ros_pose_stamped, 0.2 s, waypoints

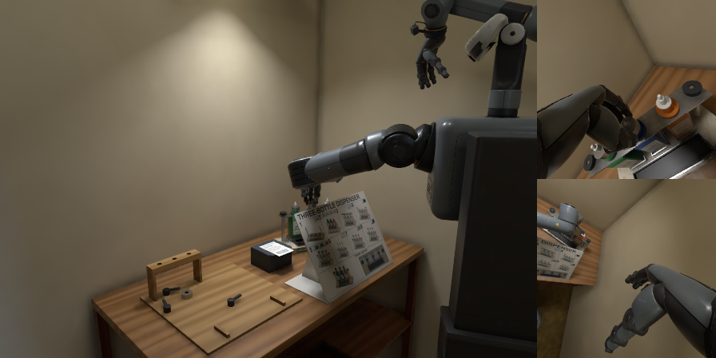R 385 117 691, -7 -39 -92, 89 39 -23, 96, tips 17 -13 122, 29 106 123, 6 107 125, -18 107 121. L 570 544 187, -1 2 -100, -79 -61 0, 28, tips 16 -24 124, 25 -68 125, 6 -68 124, -13 -41 57. Base. Camera -967 268 653, 93 29 -23, 29 -96 -1
right_pose: {position: {x: 0.3854, y: 0.1170, z: 0.6912}, orientation: {x: 0.519, y: 0.830, z: -0.188, w: 0.078}}
right_gripper: {position: 0.0960}
right_thumb: {thumb_x: 0.0168, thumb_y: -0.0128, thumb_z: 0.1219}
right_index: {index_x: 0.0291, index_y: 0.1060, index_z: 0.1235}
right_middle: {middle_x: 0.0056, middle_y: 0.1070, middle_z: 0.1246}
right_ring: {ring_x: -0.0180, ring_y: 0.1068, ring_z: 0.1211}
left_pose: {position: {x: 0.5699, y: 0.5438, z: 0.1865}, orientation: {x: -0.897, y: 0.441, z: 0.010, w: 0.005}}
left_gripper: {position: 0.0276}
left_thumb: {thumb_x: 0.0164, thumb_y: -0.0238, thumb_z: 0.1235}
left_index: {index_x: 0.0254, index_y: -0.0681, index_z: 0.1251}
left_middle: {middle_x: 0.0056, middle_y: -0.0677, middle_z: 0.1241}
left_ring: {ring_x: -0.0134, ring_y: -0.0413, ring_z: 0.0574}
base: {forward: 0.0000, left: 0.0000, turn_left: 0.000}

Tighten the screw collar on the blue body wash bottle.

right_pose: {position: {x: 0.3870, y: 0.1174, z: 0.6906}, orientation: {x: 0.519, y: 0.830, z: -0.188, w: 0.078}}
right_thumb: {thumb_x: 0.0168, thumb_y: -0.0127, thumb_z: 0.1219}
right_index: {index_x: 0.0291, index_y: 0.1059, index_z: 0.1235}
left_pose: {position: {x: 0.5707, y: 0.5449, z: 0.1843}, orientation: {x: -0.788, y: 0.616, z: 0.008, w: 0.002}}
left_gripper: {position: 0.0126}
left_thumb: {thumb_x: 0.0192, thumb_y: -0.0428, thumb_z: 0.1186}
left_index: {index_x: 0.0245, index_y: -0.0576, index_z: 0.1224}
left_middle: {middle_x: 0.0056, middle_y: -0.0612, middle_z: 0.1217}
left_ring: {ring_x: -0.0133, ring_y: -0.0414, ring_z: 0.0571}
